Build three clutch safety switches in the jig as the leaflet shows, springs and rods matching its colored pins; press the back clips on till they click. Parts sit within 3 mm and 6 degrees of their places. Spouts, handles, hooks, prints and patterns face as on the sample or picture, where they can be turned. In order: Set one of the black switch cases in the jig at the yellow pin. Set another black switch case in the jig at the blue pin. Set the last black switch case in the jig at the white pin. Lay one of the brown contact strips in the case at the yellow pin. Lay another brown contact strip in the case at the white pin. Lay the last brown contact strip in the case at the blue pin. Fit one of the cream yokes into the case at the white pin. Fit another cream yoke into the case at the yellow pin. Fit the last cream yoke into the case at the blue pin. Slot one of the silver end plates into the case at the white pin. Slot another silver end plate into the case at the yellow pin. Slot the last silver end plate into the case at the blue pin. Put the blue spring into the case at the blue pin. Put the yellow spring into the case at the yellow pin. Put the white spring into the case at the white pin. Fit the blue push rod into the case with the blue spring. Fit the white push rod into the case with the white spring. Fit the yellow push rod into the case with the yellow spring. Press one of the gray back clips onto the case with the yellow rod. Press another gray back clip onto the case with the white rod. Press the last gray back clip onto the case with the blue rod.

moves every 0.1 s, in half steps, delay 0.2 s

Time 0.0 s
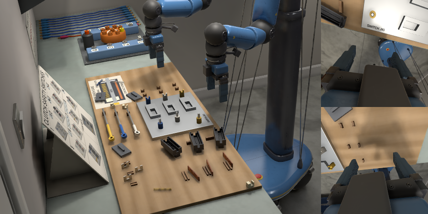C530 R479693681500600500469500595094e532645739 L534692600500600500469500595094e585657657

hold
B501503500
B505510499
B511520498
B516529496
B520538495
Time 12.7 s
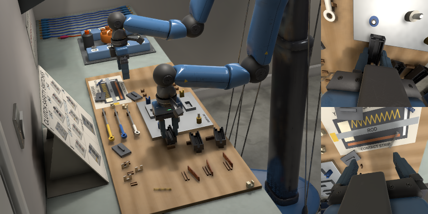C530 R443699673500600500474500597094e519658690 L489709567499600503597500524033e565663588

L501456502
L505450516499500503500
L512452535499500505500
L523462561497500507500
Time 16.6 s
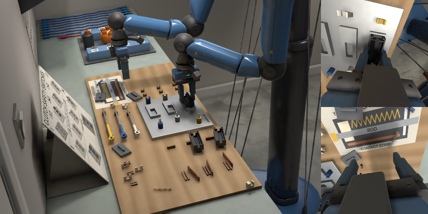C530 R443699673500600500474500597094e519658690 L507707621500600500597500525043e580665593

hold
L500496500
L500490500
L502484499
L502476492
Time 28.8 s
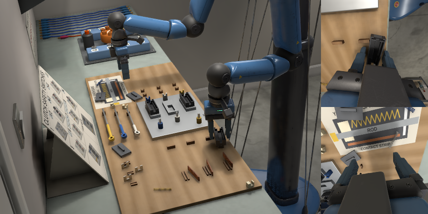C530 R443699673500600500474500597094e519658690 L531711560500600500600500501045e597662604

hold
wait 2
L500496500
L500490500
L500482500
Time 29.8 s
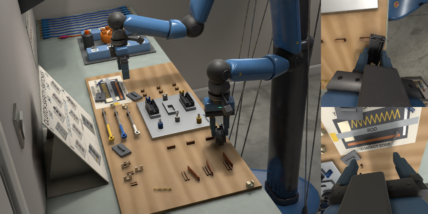C530 R443699673500600500474500597094e519658690 L531704560500600500600500501033e596663603

L464464552499494505500
L447476571498492508500
L436484587501490509500
L429490596504488507500
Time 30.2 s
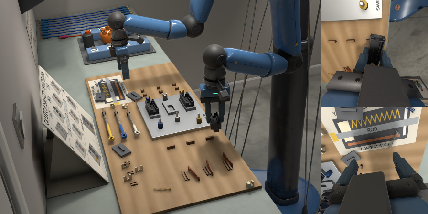C530 R443699673500600500474500597094e519658690 L525696568497600498600503504033e597663599

L426492603506486506500
L424492604506486506500
L425492601508486505500
L427494600507488503500
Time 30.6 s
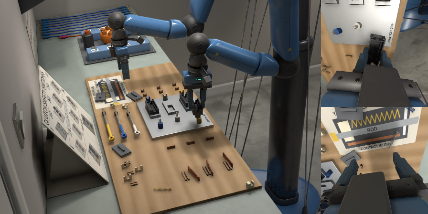C530 R443699673500600500474500597094e519658690 L510694590492600499599508514033e587664593

L435498590504488500500
L445506575502490496500
L461520551501494490500
L476532531499496487500
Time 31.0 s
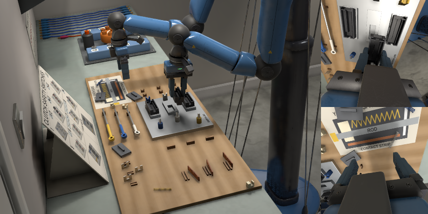C530 R443699673500600500474500597094e519658690 L494694612492600501597507524033e571664595

L489538513499498491500
L497536502500500496500
L502526499
L502514499
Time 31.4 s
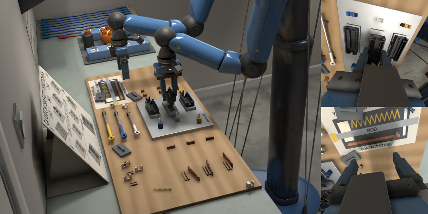C530 R443700673500600500474500597094e519658690 L490700616499600500597501525033e565663597

L502506499
L500502500
hold
hold
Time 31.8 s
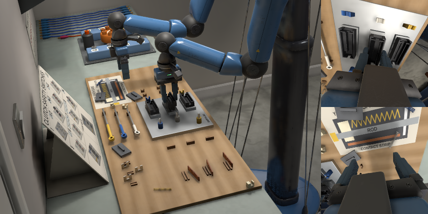C530 R443699673500600500474500597094e519658690 L490703616500600500597500525033e566663597

hold
L500500500
L500504500
L500506500498498501500
L502508499
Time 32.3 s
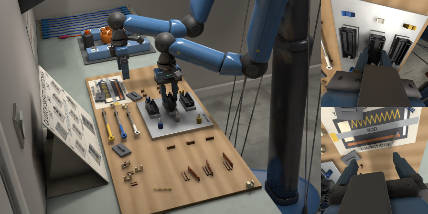C530 R443699673500600500474500597094e519658690 L490704616500600500597500525033e566663597

L502508499
L500508500
L500508500
L500508500
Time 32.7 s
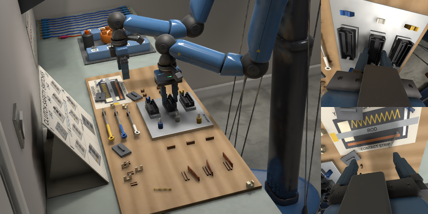C530 R443699673500600500474500597094e519658690 L490706616499600499597501526033e566663596

L500506500
L500504500
hold
hold
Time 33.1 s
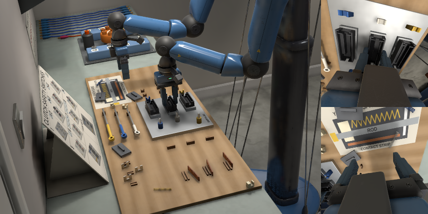C530 R443699673500600500474500597094e519658690 L490707616499600499597501526033e567664596

L502502499500500500510
L500502500500500500507
hold
hold
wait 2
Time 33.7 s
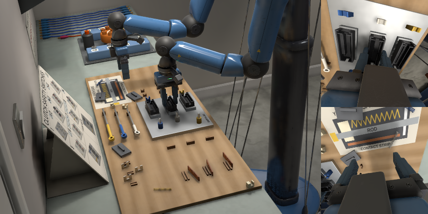C530 R443699673500600500474500597094e519658690 L490708616499600500597501526040e567664596

L502498499
L502496499
L500492500
L500486500
L502478499
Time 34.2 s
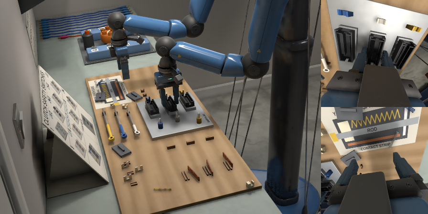C530 R443699673500600500474500597094e519658690 L490707616499600499597501526040e567664596

L505466492
L514462473501500502474
L526466450500500504500
L541480424500498504500
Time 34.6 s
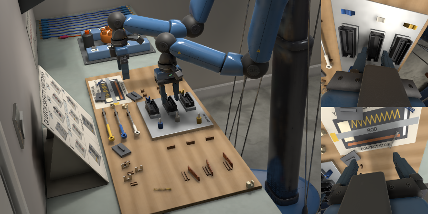C530 R443700674500600500474500597094e519658690 L492700613499600500597501526040e568664596

L554496400
L560504387499498498500
L563506383498498497500
L562508381498498497500
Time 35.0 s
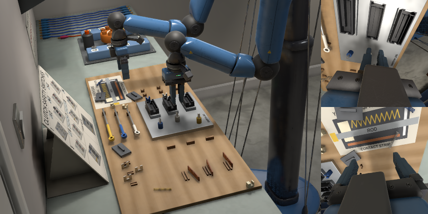C530 R443699673500600500474500597094e519658690 L501698596497600500596503527014e580665593

L562508381498496497500
L562508381
L564508380498498497500
L564508380499498498500
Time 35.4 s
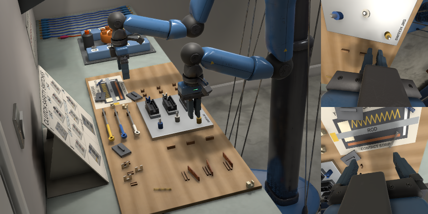C530 R443699673500600500474500597094e519658690 L516700567499600500596501529014e588664596

L562510381499498498500
L555514393
L546520409497498499500
L532526437
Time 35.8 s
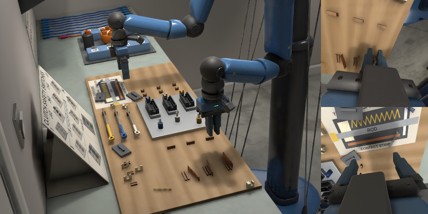C530 R443699673500600500474500597094e519658690 L529702542499600501595500531014e584665596

L518532464
L509530483
L503520493499498498500
L499510498
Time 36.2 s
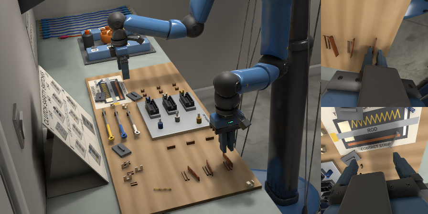C530 R443699673500600500474500597094e519658690 L534708532499600500595500531014e582665595

hold
hold
L500500500
hold
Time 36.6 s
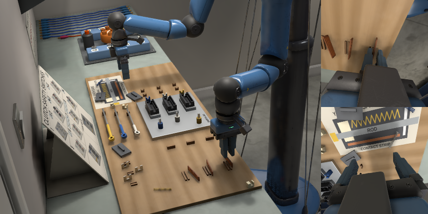C530 R443699673500600500474500597094e519658690 L534710532500600500595500532014e582665595

L501502502
L500504500
L500508500
L500512500
L501514502
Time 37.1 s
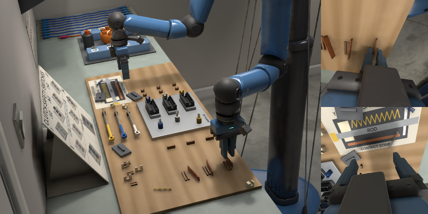C530 R443699673500600500474500597094e519658690 L534711532500600500595500532014e582665595

L500512500
L500506500500500500486
hold
hold
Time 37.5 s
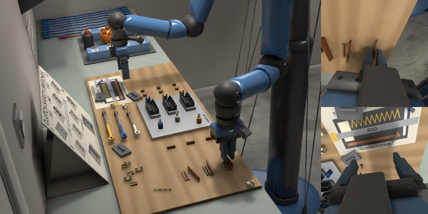C530 R443699673500600500474500597094e519658690 L534713532500600500595500532014e582665595

hold
hold
hold
hold
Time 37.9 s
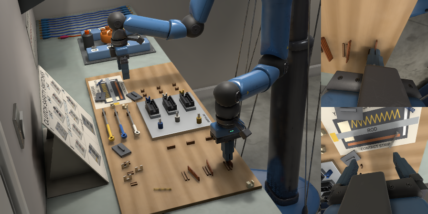C530 R443699673500600500474500597094e519658690 L534713532500600500595500532002e582665595

hold
L500494500
L500488500
L500476500
L502460499
L501448502498500501500
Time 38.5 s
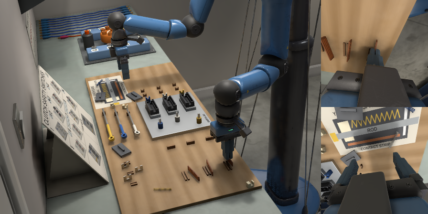C530 R443699673500600500474500597094e519658690 L534709532500600500595500532002e582665595

L498442508497502502500
L494448525496502505500
L488460547494500506500
L480474575496502505500
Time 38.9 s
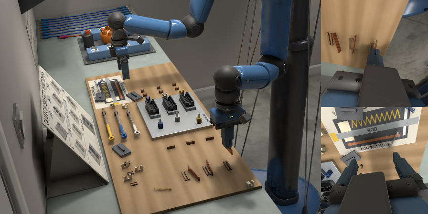C530 R443699673500600500474500597094e519658690 L534699534498600497595503531002e583665595

L474486600
L470496614502502503500
L467500620504502502500
L465502621505502501500
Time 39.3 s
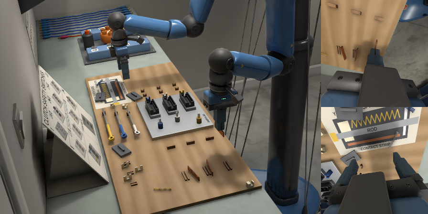C530 R443699674500600500474500597094e519658690 L528695555495600495595506530002e592664601

L466502623505504501500
L468500622505504501500
L466500623505502501500
L466502623505502501500
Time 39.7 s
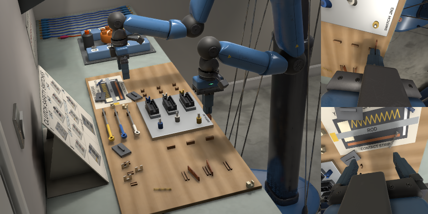C530 R443699673500600500474500597094e519658690 L521695582494600498596506528002e599663596

L465502624505504501500
L466504618
L470506606504502500500
L476512584504502495500
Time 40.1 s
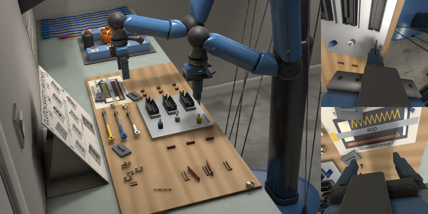C530 R443699673500600500474500597094e519658690 L514695608494600500596506526002e590664590

L483520557500500493500
L489520532500500493500
L497516514500500496500
L499510503500500496500
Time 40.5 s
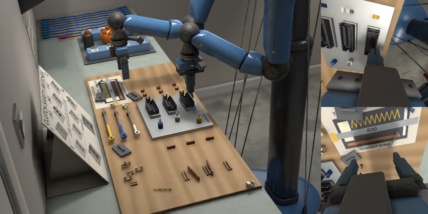C530 R443699674500600500474500597094e519658690 L510699622498600500597502525002e582665592

L500504500
hold
hold
L500500500501500502509
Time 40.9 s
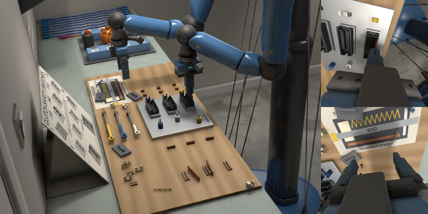C530 R443699673500600500474500597094e519658690 L510700622500600500597500525002e581665593

L500502500
L500506500
L500508500498500501500
L500508500498500501509
L501508502500500500509
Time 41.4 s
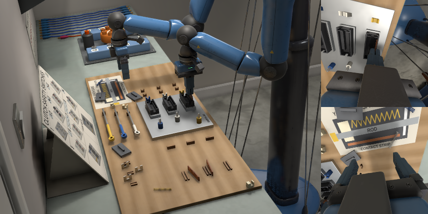C530 R443699673500600500474500597094e519658690 L510701622499600500597501525002e581665592

L501510502499500503509
L502510499499500505509
L502508499499500505509
L500506500499500505509
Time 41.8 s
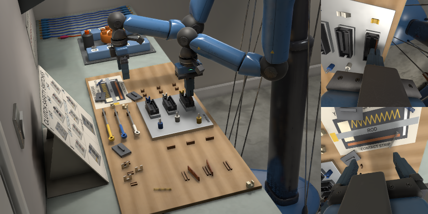C530 R443699673500600500474500597094e519658690 L510703622498600499597502525002e583665592

L500504500499500503509
L500502500500500500509
L500500500500500500509
L500498500500500500509
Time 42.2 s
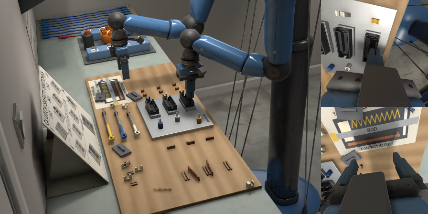C530 R443699673500600500474500597094e519658690 L510705622495600499597505525003e584665591

hold
L500500500500502500510
hold
hold
hold
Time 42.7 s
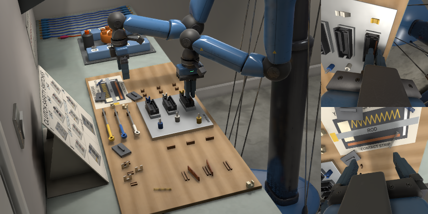C530 R443699673500600500474500597094e519658690 L510705622495600499597505525013e584665591

L500498500
hold
L500494500
L501488497
L501484483
L504480460
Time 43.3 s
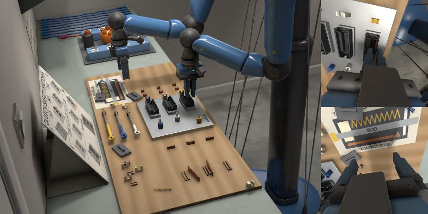C530 R443699673500600500474500597094e519658690 L510703621495600499597505525013e584665591

L507482430
L510488401499502498500
L512494381501502497500
L513498371501502497500
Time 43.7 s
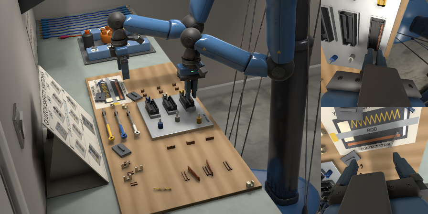C530 R443699673500600500474500597094e519658690 L512700604496600499597504524013e589664591

L513500366499504498500
L513500366
L513500366499502498500
L511500367498504497500
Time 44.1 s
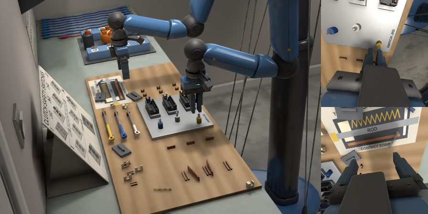C530 R443699673500600500474500597094e519658690 L514699578497600501597503522013e590664595

L512500365
L513500362496502498500
L511502367496502498500
L511504374499504498500
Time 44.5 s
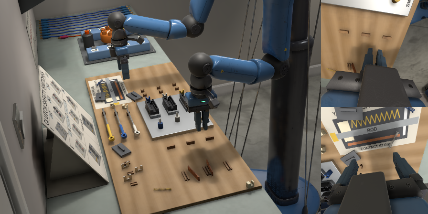C530 R443699673500600500474500597094e519658690 L517700549498600501598502520013e580665592

L509512394
L508522423
L504530453498500497500
L502536480
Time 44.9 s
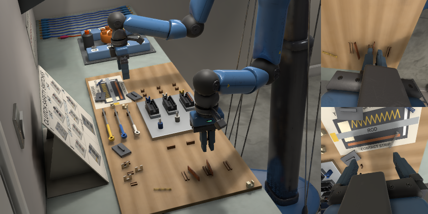C530 R443699673500600500474500597094e519658690 L519702526499600501598501518013e572664583

L500532496
L500522500498500501500
L500510500
L500504500
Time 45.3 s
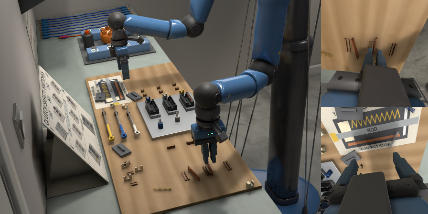C530 R443699673500600500474500597094e519658690 L519709524500600500598500518013e571664582

hold
hold
hold
L500502500
L500506500
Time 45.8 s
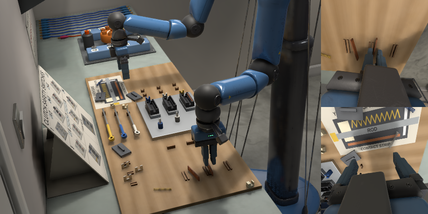C530 R443699673500600500474500597094e519658690 L519710524500600500598500518013e572664583

L500510500
L500514500
L502514499
L502508499500500500488
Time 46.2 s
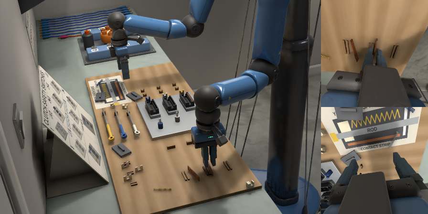C530 R443699673500600500474500597094e519658690 L519712523500600500598500518013e572664583

L501502502
hold
L500500500
hold
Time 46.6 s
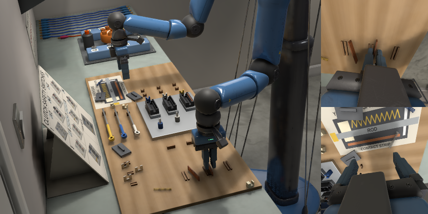C530 R443699673500600500474500597094e519658690 L519713524500600500598500518002e572664583

hold
L500498500
L500490500
L500482500
L500468500
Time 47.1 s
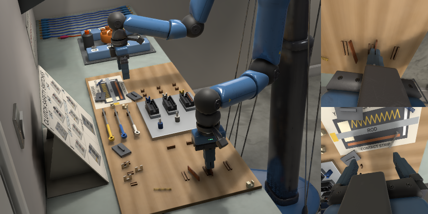C530 R443699673500600500474500597094e519658690 L519712523500600500598500518002e572664583

L501452502
L499442505498500501500
L495442515497500502500
L489452539496500505500
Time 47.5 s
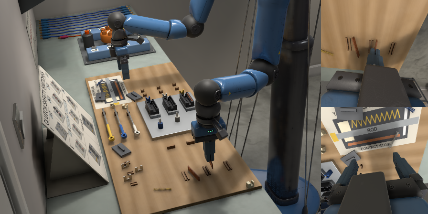C530 R443699673500600500474500597094e519658690 L519703524499600499598501518002e571664582

L482468567495498508500
L475484594497498507500
L470494614499498505500
L466498623502498503500
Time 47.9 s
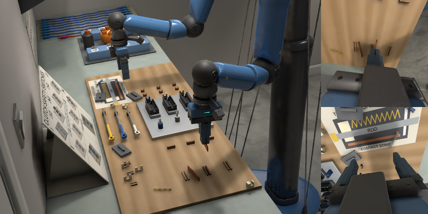C530 R443699673500600500474500597094e519658690 L515695538495600496598506519002e575664588

L465500624504496502500
L465502624505496501500
L466502626505498501500
L464500627505498501500
